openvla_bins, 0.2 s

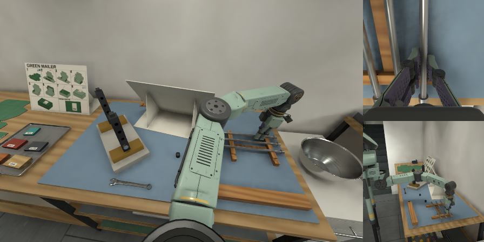R 399 73 708, -10 74 66, 13 -65 75, 10. Base. Camera 560, 0 -75 -66

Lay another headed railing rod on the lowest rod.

128 119 120 128 128 128 0 128 128 128
